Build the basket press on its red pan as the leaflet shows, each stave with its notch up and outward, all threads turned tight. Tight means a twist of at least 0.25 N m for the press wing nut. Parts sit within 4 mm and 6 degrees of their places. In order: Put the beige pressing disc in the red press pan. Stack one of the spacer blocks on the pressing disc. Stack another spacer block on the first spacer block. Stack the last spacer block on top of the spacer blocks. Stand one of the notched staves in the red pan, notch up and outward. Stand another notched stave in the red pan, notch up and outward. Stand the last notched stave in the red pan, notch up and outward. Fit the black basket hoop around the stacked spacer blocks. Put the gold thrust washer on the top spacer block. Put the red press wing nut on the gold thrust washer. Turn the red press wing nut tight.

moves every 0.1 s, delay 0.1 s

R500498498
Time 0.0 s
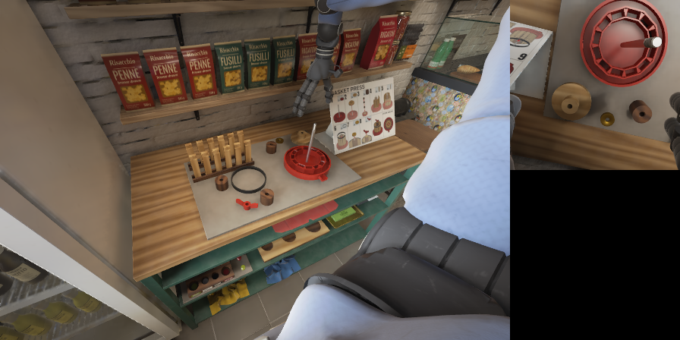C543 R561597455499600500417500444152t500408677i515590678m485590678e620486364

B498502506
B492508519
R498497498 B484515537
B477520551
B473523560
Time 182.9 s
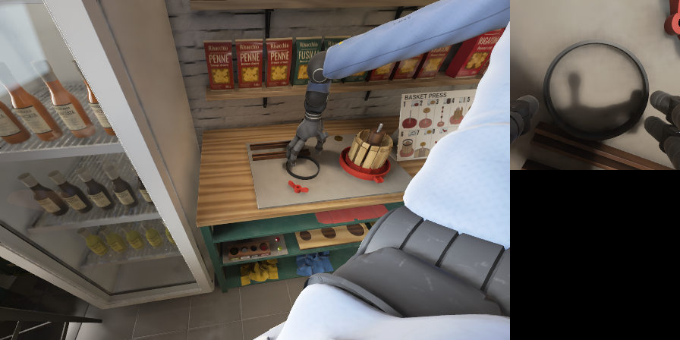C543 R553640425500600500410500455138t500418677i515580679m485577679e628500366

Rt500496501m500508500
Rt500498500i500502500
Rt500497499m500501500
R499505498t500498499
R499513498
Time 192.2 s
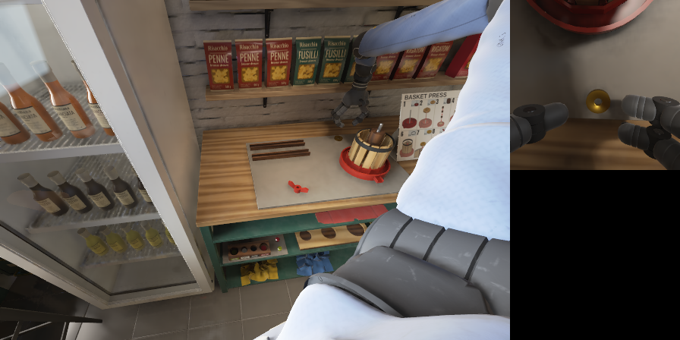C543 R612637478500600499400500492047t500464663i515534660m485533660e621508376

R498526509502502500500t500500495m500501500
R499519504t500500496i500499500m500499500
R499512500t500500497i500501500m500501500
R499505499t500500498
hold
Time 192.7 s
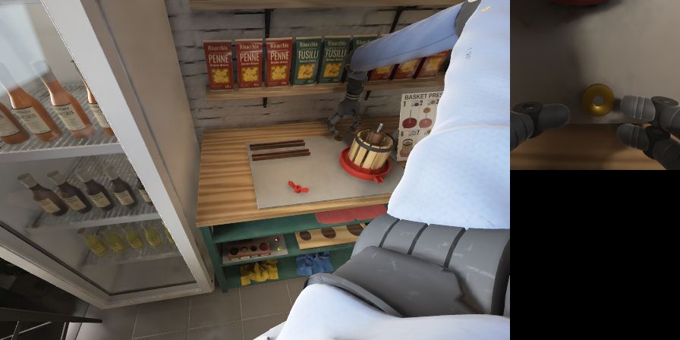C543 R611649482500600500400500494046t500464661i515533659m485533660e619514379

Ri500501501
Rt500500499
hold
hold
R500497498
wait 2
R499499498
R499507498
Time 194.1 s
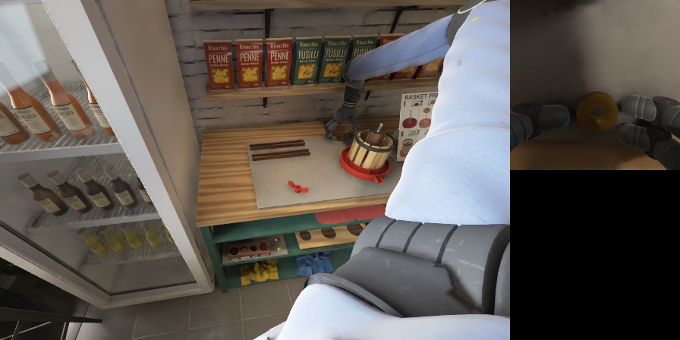C543 R611657482500600500400500494047t500464659i515534660m485534660e619518381

hold
hold
Rt500503500i500496500m500496501
Rt500504500
Ri500495500m500495500
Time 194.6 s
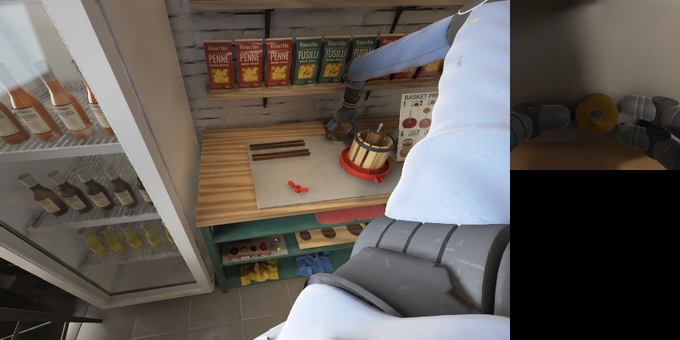C543 R611657482500600500400500494043t500466659i515532660m485531660e619518381

Rt500506500i500495500m500495500
Rt500505500i500495500m500495500
Rt500504500i500495500m500495500
Rt500503500i500495500m500495500
Rt500500499i500498499m500498499
Rt500504497i500496498m500496498
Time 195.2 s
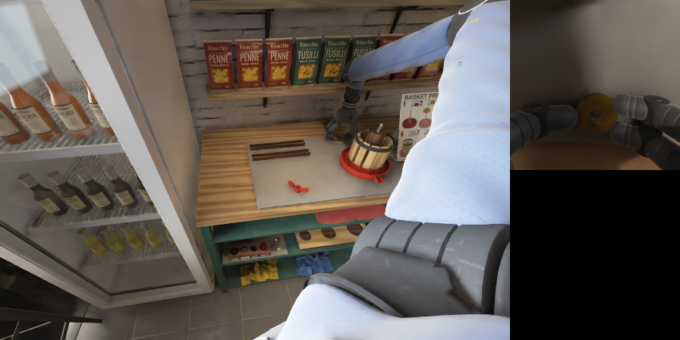C543 R611657482500600500400500494032t500471659i515526661m485525660e619518381

Rt500508495i500493496m500493496
R499497499t500509496
R499492499t500510496i500491496m500491496
R500486498
R500477496t500511496
R501470494
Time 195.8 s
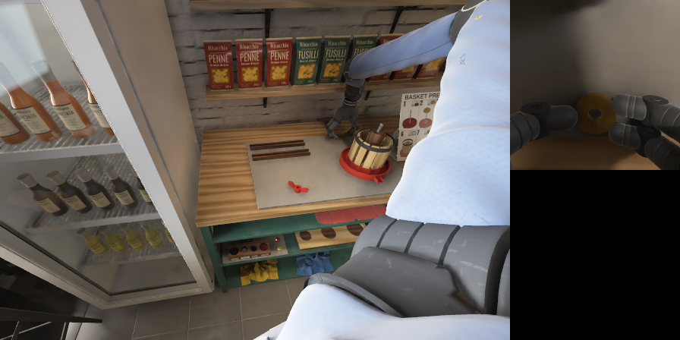C543 R611653481500600500400500494031t500472658i515525660m485525660e620516379

R502463489e509493491
R503458484
R505457481
R505458479
R505460478
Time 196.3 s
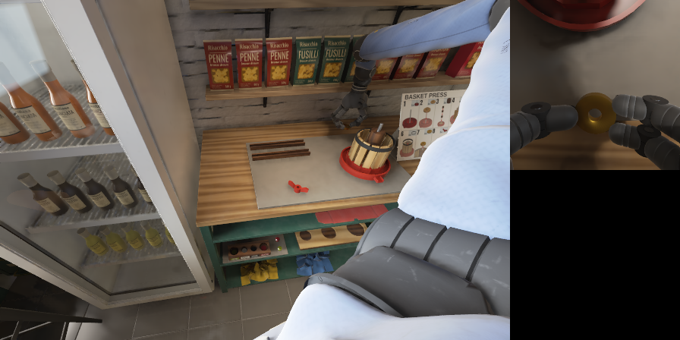C543 R613632474500600501400500494031t500472659i515525660m485525660e629507369

R505462477e507481485
R506464475e499469484
R506465473e492459483
R507464470e488453479
R508462465e488451474
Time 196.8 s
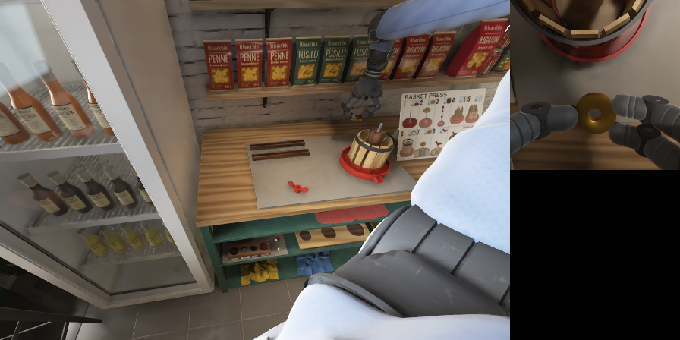C543 R616614461500600501400500494031t500472659i515525660m485525660e631488355

R510463461e497461469
R511467458e508474466
R511474457e513483466
R510483462e512489473
R507490470e509495481
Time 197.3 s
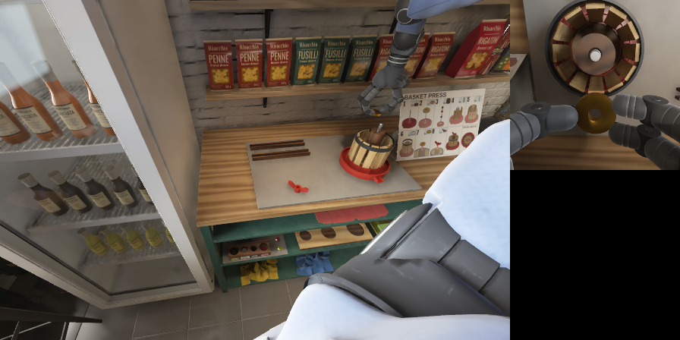C543 R621599441500600501400500494031t500472659i515525660m485525660e635472334

R503496483e504500493
R500498494
hold
R499498499499501500500
hold
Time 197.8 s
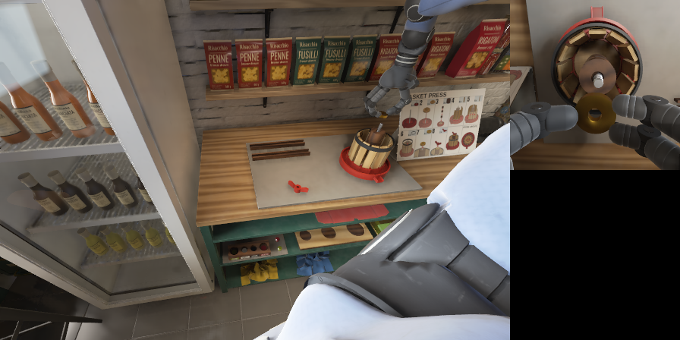C543 R622598436500600500400500494031t500472659i515525660m485525660e636470331

R500498497500500500500
R499500490500499497500
R499503482501500495500
R499506482501500495500
R499508488500500497500
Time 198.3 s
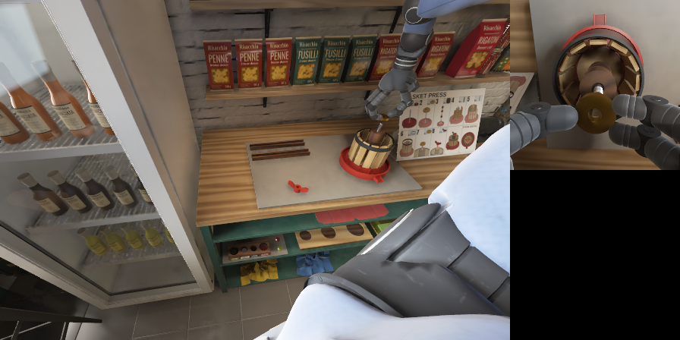C543 R622600431506600501400506494031t500472659i515525660m485525660e636469329

R499510495
R500512498
R500513499
R500513498
R500512498
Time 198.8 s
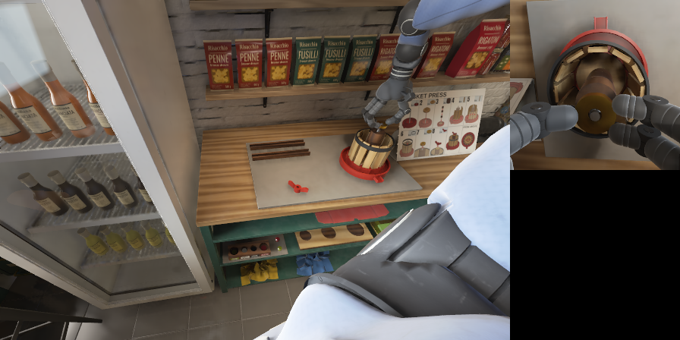C543 R622608430507600500400507494031t500472659i515525660m485525660e638472331

R499511498
R499507498
hold
hold
R500498498
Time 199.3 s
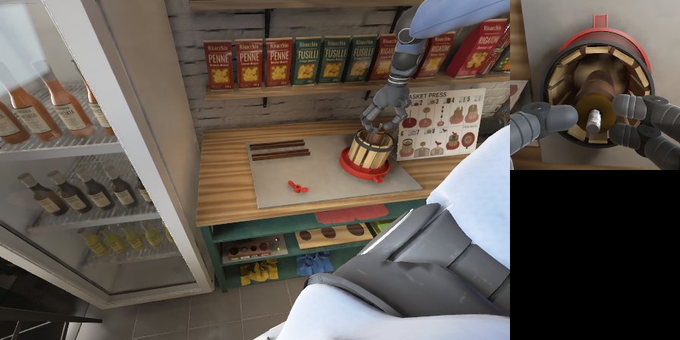C543 R622611430507600500400507494030t500472659i515525660m485525660e639474332

hold
hold
Rt500506497i500495498m500495498
Rt500501500i500499500m500499500
Rt500498500i500501500m500501500
Rt500497500i500503500m500503500
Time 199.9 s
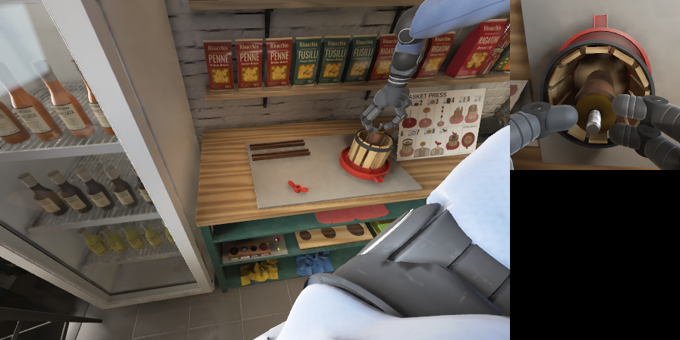C543 R622611430507600500400507494031t500472659i515525660m485525660e639474332

Rt500495500i500505500m500505500
Rt500493500i500508500m500508500
Rt500495500i500506500
hold
hold
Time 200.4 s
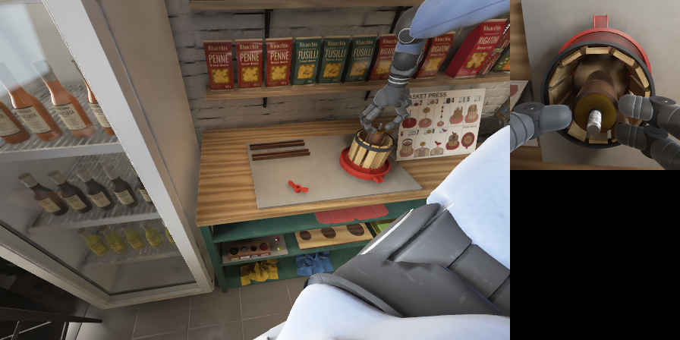C543 R622611430507600500400507494045t500465659i515533660m485533660e639474332

hold
R499486499t500504500i500496500m500496500
R499473499
R498466498
R495467496500498500500t500502500i500499500m500499500e490485494
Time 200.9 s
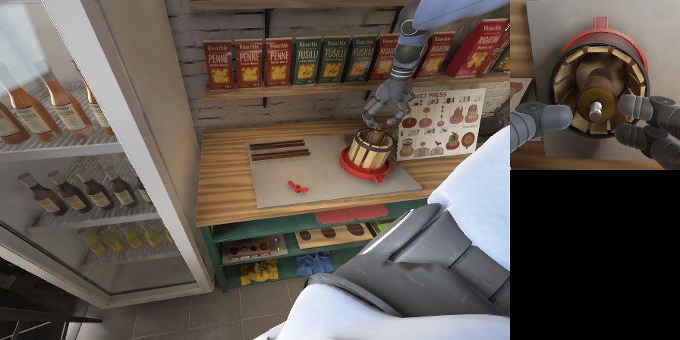C543 R622603430507600500400507494040t500468659i515530660m485530660e637470329

R483476491500494500500e491486494
R470488485500490500500e495490495
R458500478500486501500e498496497
R450507474500483501500
R447512473499482501500
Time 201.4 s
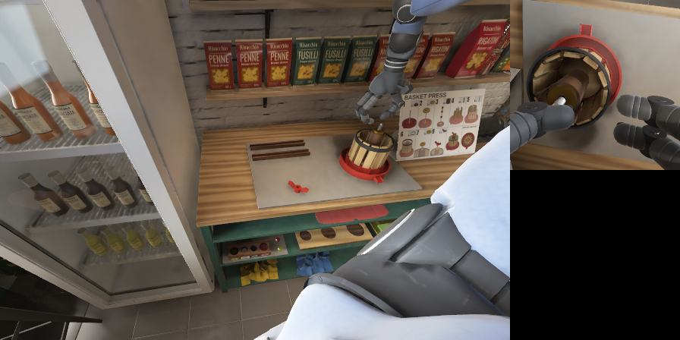C543 R604599422506600502404507474038t500469659i515530660m485530660e634464325

R447514474499482501500
R447518474499483501500
R447519473499483502500e497507515
R449521474499483502500e496508518
R450524474499483502500e495511523
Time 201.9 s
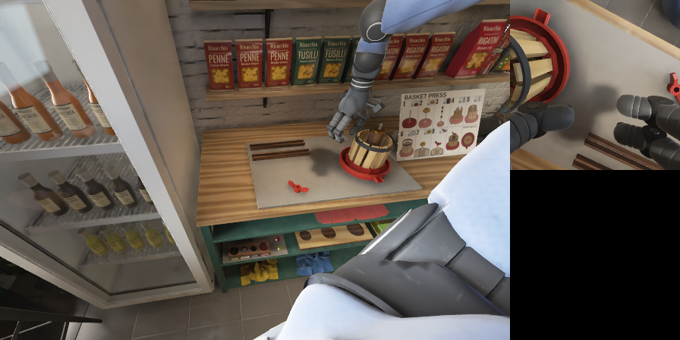C543 R576609408505600503417506444038t500469659i515530660m485530660e631465332

R451528475499484502500e494515529
R453531477499485502500e492518533
R456534479499486502500e490521536
R460536480499487502500e487523538
R466538483499489502500e487525538
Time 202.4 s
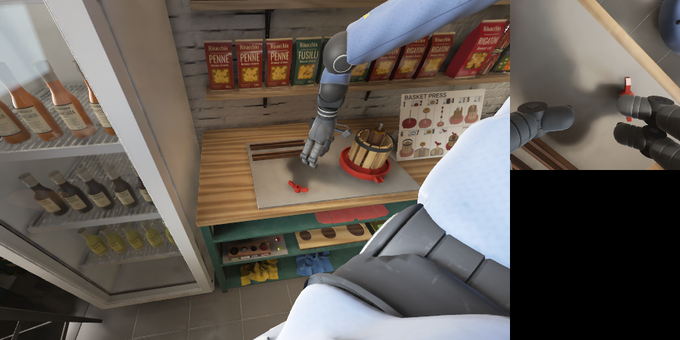C543 R552627397503600502436503423038t500469659i515530660m485530660e623473350

R471540485499491502500e488528537
R480537489499494502500e491528531
R489530493499496502500e495524523
R496519497
R498507498
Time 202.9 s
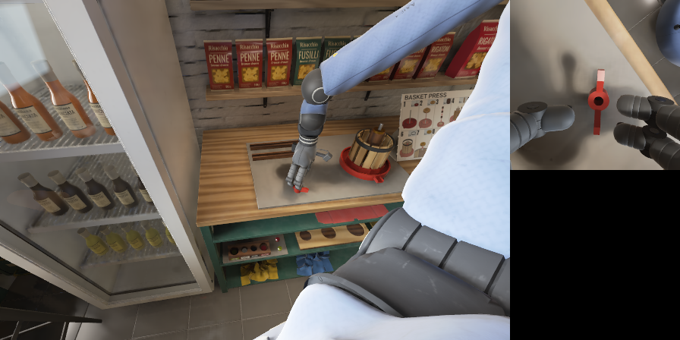C543 R542645392501600500444500417038t500469659i515530660m485530660e617484365

hold
hold
hold
hold
hold
R500499500
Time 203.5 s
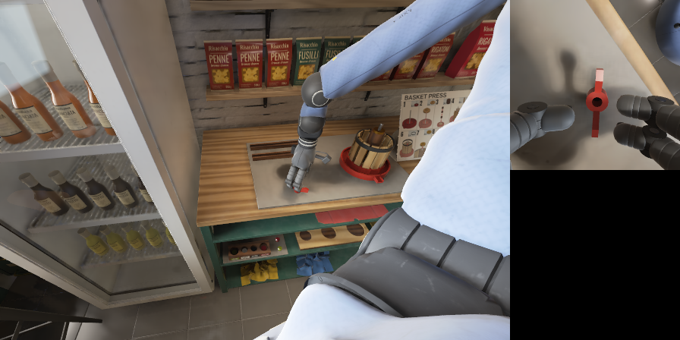C543 R542645392500600500444500417038t500469659i515530660m485530660e617484365

hold
R500499499
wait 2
R499510498
R498522497500501500500
R499526498
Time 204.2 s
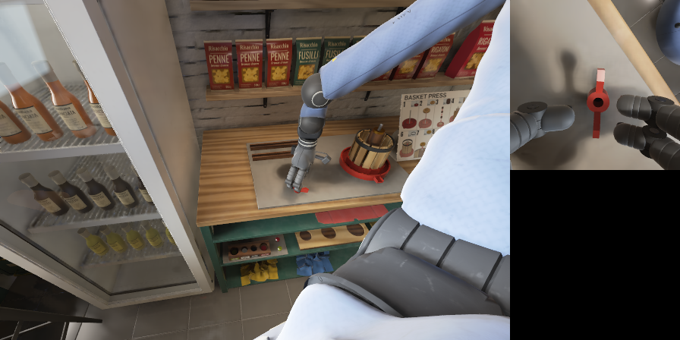C543 R542648392500600500444500417038t500469659i515530660m485530660e616488369

R500523499
R500513498
hold
hold
hold
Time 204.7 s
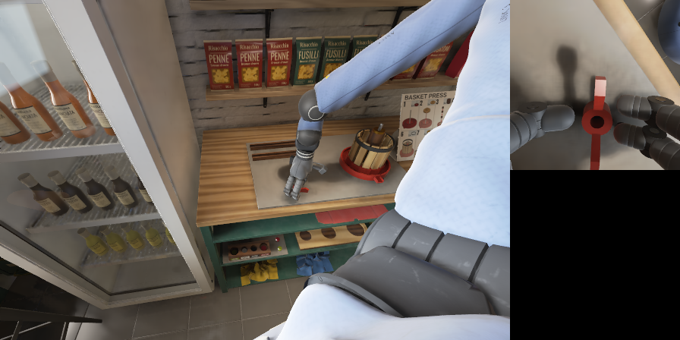C543 R542657392500600500443500418038t500469659i515530660m485530660e615492372

Rt500504500i500496500m500496500
Rt500511500i500488500m500488500
Rt500511500i500488500m500488500
Rt500510500i500489500m500490500
Rt500499500i500495500
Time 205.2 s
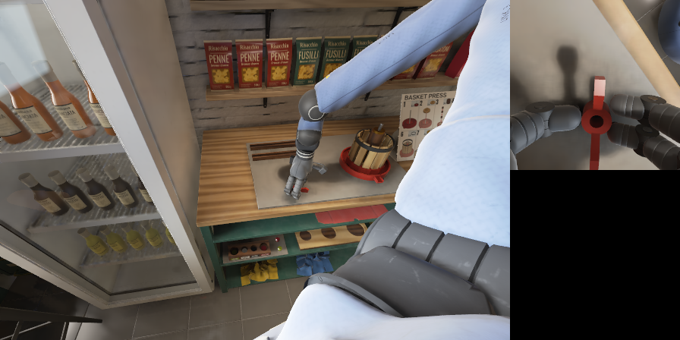C543 R542657392500600500443500418019t500478659i515520660m485520660e615492372

Rt500497498i500499499m500498499
Rt500502496i500496497m500495497
Rt500508494i500493495m500493495
R499497499t500509495i500493496m500493496
R500488499t500511496i500490496m500490496
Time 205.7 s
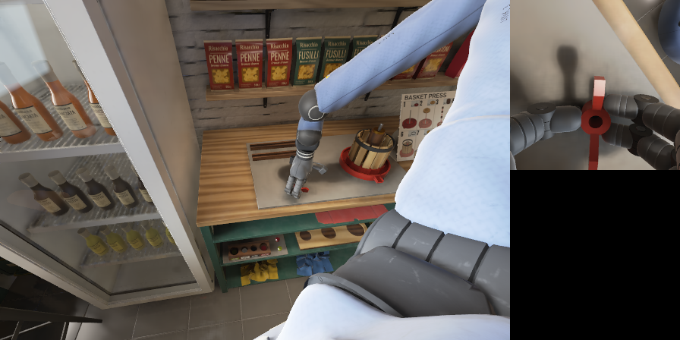C543 R542657392500600500443500418017t500478657i515517659m485517660e615492372

R502477500500501500500e503484487
R509466505500504500500e504473478
R517460510500507500500m500489495e512471470
R524458513500510500500e519476466
R529459515500512499500
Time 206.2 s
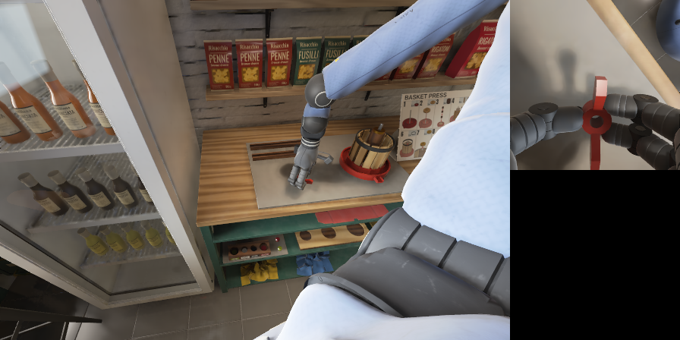C543 R547642395499600500438500422016t500479658i515517660m485517661e621479358

R532460517500513499500
R535460519500514499500t500509496m500490494
R537460521500515499500t500508497m500490495e514484468
R540462522500515499500e510485471
R542466523500516499500i500491496m500491495e508488476
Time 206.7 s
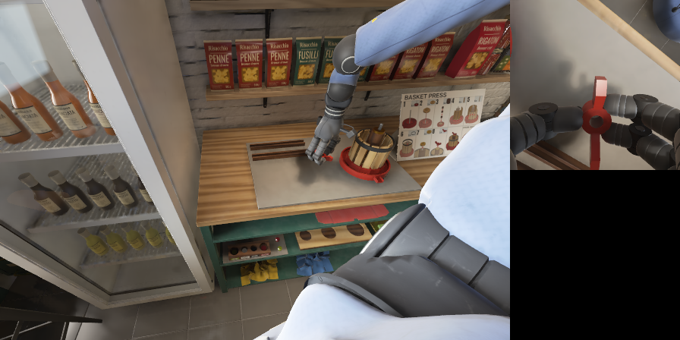C543 R566621406499600500420500441016t500478658i515517660m485517661e629469339

R544468524500517499500e507491481
R545471525500516499500e506494485
R546473525501516499500e504496489
R547477526501515499500e502498494
R548479526500514499500t500508497e501501499
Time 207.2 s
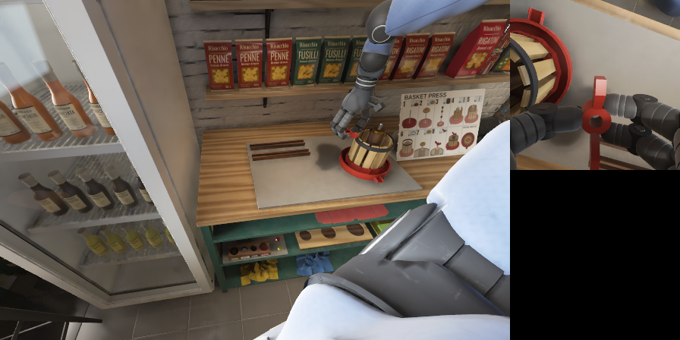C543 R590606420499600500405499467016t500478658i515517661m485517661e633466330

R548483525500512499500e501503504
R548487525501510499500e500505507
R542491522501508499500e499506510
R531495516
R518496509
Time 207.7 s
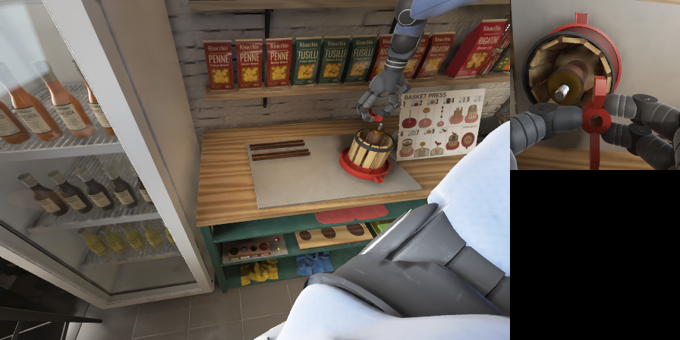C543 R615600433499600500401499486016t500478658i515517661m485517661e633467331

R507497503500501499500
hold
R499498498501500499500
hold
hold
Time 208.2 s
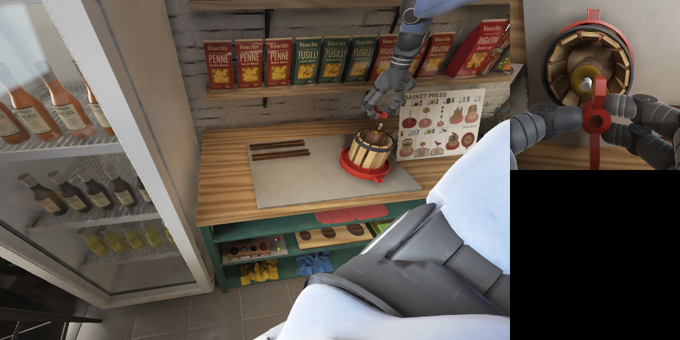C543 R618599435500600500401500487016t500478658i515517661m485517661e633467331

R505500492499500503500
R509502487499500506500t500507498i500492495
R510504487500500506500
R507505490500500504500
R503506495499500502500
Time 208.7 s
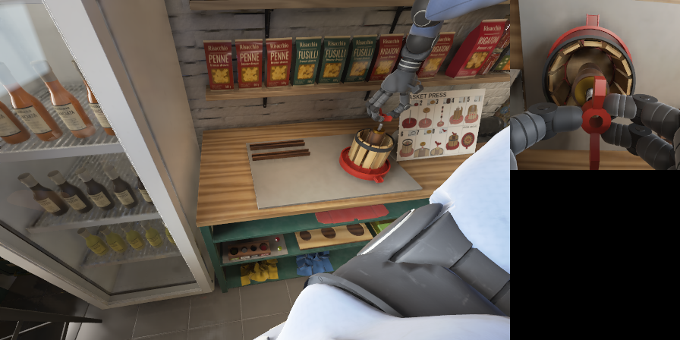C543 R622601431493600500401493487016t500478658i515517660m485517661e638470326

R500507498
R499508499
R500508498
R500508498
R500508498
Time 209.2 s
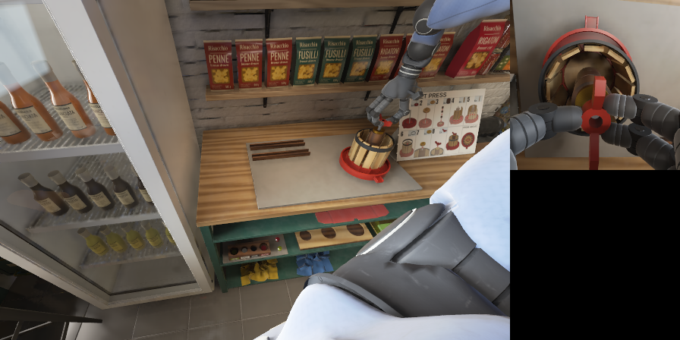C543 R622606430492600499401492487016t500478658i515517660m485517661e640473328

hold
R500500499
Ri500491495m500490494
hold
R500499499500502500500
R500499499500511500500
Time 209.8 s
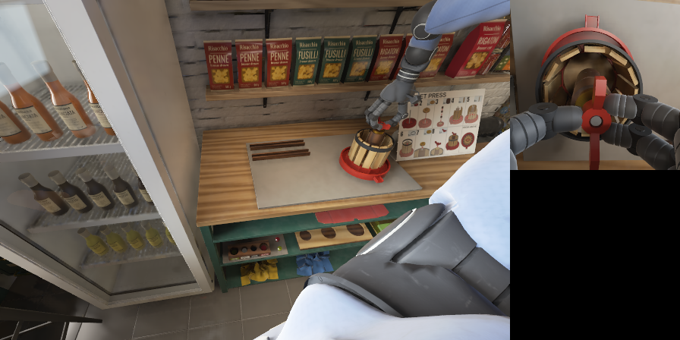C543 R622608430492600499401492487016t500478658i515517660m485517660e641474329

R500499499500522500500
R501499498501535500500e516517495
R501499498501545500500
R500499498500548500500
R500499498500549500500t500508498i500490495m500489494
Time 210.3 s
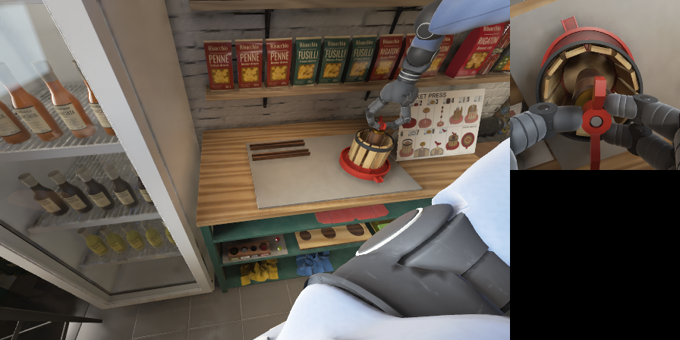C543 R622608430493600504410492543016t500478658i515517660m485517660e649482324

R500499498500549499500e514520499
R500499498500549500500i500490494
R500499498500549500500
R500500498500549500500e508517504
R500499498500546500500
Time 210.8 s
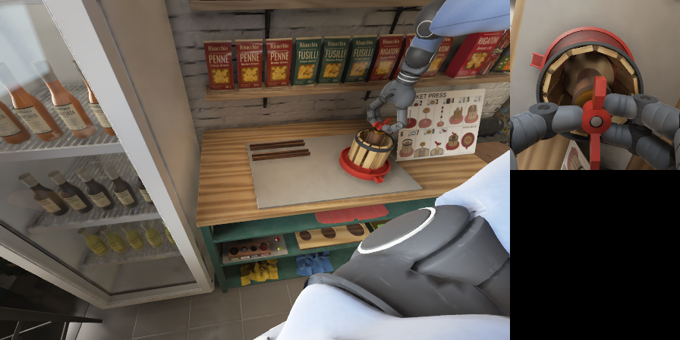C543 R622608430498600508479492597016t500479658i515517660m485517660e655490323

R500499498500538500500
R500499498500528500500
R500499498500514500500
hold
hold
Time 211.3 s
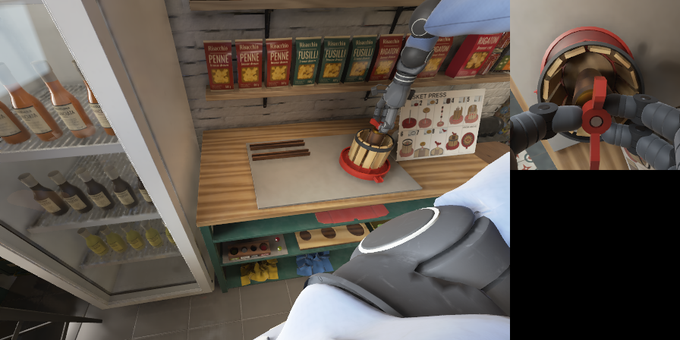C543 R622608430502600507529493595016t500478658i515517660m485517660e657494324

Rt500505499i500493497m500493496
Rt500501500i500498499m500498499
R500500498t500499500i500501500m500501500
Rt500497500i500503500m500503500
Rt500496500i500504500m500504500
Rt500495500i500507500m500507500
Rt500487502i500515500m500514500
Rt500486508i500521511m500521511
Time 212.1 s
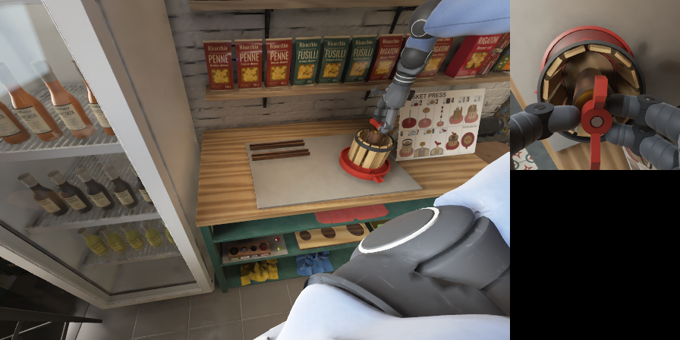C543 R622609430502600507529493595027t500473659i515523660m485523661e656494324

Rt500479517i500522517m500523517
Rt500486515i500515515m500516515
hold
Rt500497503
Rt500498501
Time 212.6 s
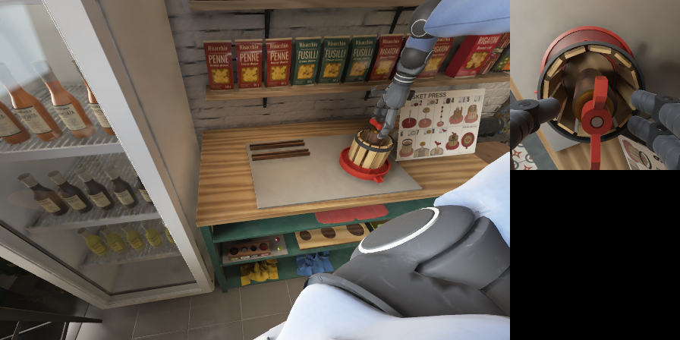C543 R622609430502600507529493596074t500451677i515548678m485548678e656494324

Rt500501499
Rt500501499
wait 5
R500498498
hold
hold
R493489506498496500500e498509514
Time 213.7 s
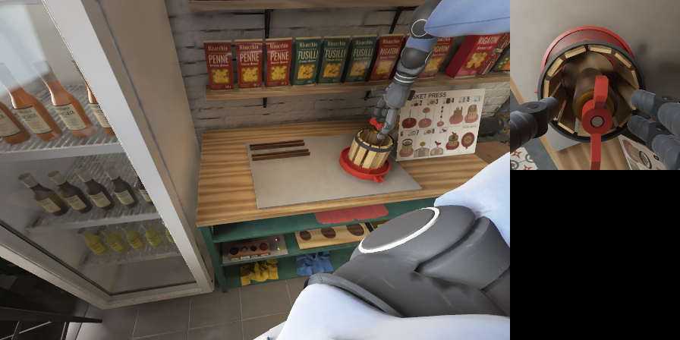C543 R622609430502600507529493596074t500451676i515547678m485548678e656494324

R487480514495492501500e491509526
R484477517494491501500
R485483520495488501500
R485491525498483500500
R487498528500480500500
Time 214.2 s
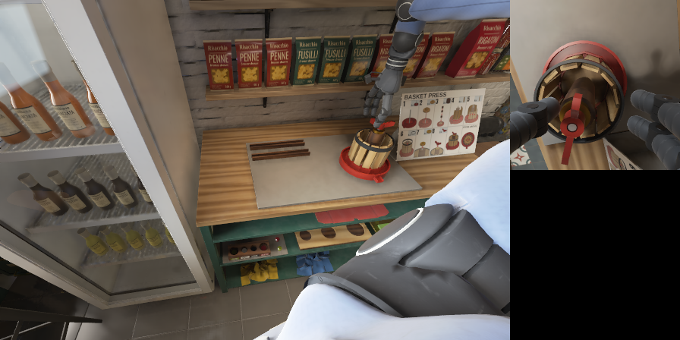C543 R615600441500600499508501600074t500451676i515547678m485548678e649494338

R498499527500477500500e472483525
R512498524501474500500e466469518
R522496510501472500500t500502501e480475504
R527497491501471501500e498487490
R521498471501471501500e510489476
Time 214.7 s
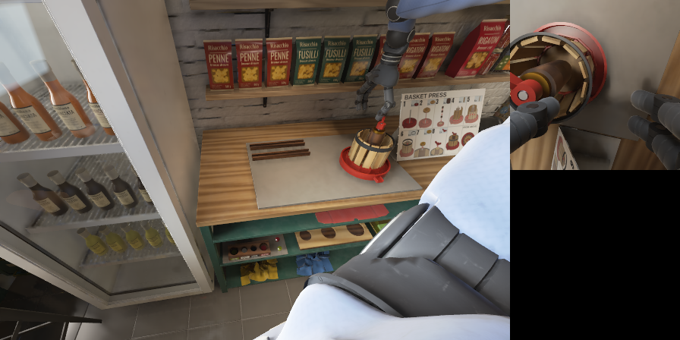C543 R622601448500600499460501592073t500452677i515547678m485548678e638482342

R508499457501471500500
R488497454501472500500e515492470
R470498458500472500500t500498500e510495478
R459499473499472500500
R455500490499472500500
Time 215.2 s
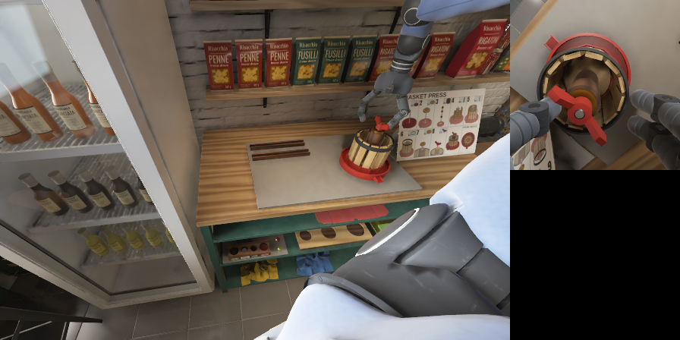C543 R612601429500600501418500558075t500451677i515547678m485548678e642476329

R462499509499472500500t500500499
R475499521499472500500
R496499524500472501500
R516498520500472501500t500502500e487495513
R532497505500472501500e494492499
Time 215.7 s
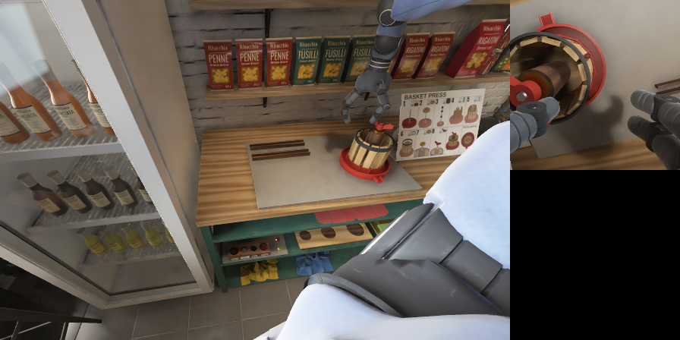C543 R605601438501600499400501508074t500451676i515547678m485548678e633472337

R539498488501472501500e502491486
R536498469501472500500e509489472
R525497455501471500500e509485465
R507498450500471500500t500498500
R489498453500472500500
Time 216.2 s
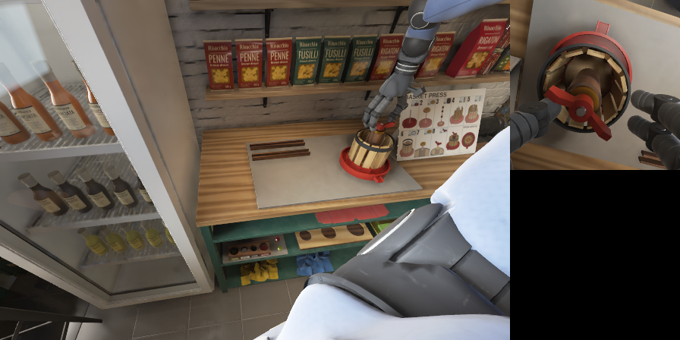C543 R619601422500600501410500456074t500451676i515547678m485548678e635463321

R476499468499472499500
R470499485499472499500e496498503
R474500506499472500500
R485500522499472501500t500502500
R504499530499472501500t500502501
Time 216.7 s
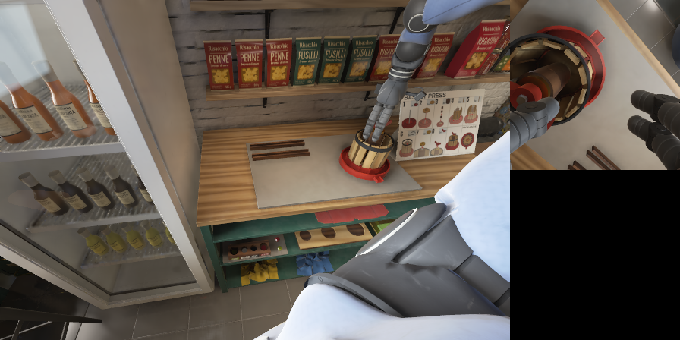C543 R607602419500600500445500416074t500451676i515547678m485548678e631460323

R523499529500472500500
R539498518501472500500
R549497503501471500500t500498500
R547497484501471500500e505497488
R539497469501472500500t500498500e515499477
